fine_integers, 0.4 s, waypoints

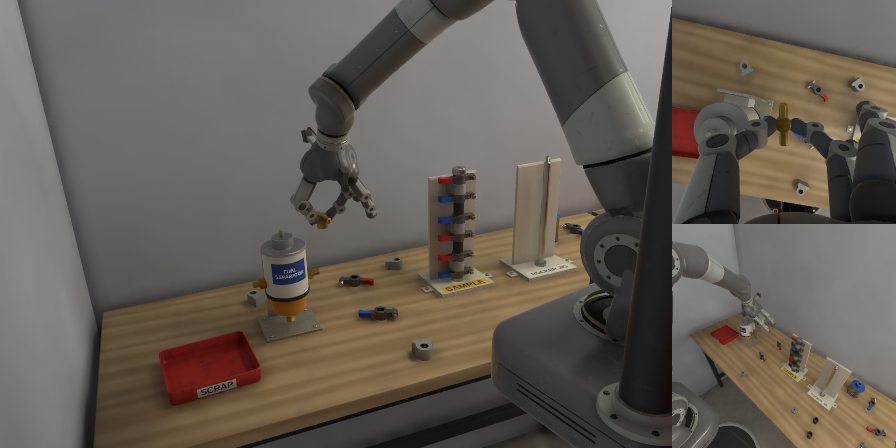R 669 137 238, 38 -2 -93, -3 -100 1, 15, tips 0 -21 174, 30 102 174, 0 17 176, -30 102 174. Camera -330 645 642, 82 -44 -36, -49 -87 -6
66874,13670,23768,30665,-369,6024,1460,0,-2087,17435,3034,10154,17370,0,1703,17629,-3034,10156,17369

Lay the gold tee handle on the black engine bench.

67826,7083,16719,29999,-3325,6047,0,0,126,16432,3034,9863,17515,0,-1607,15902,-3034,9864,17514
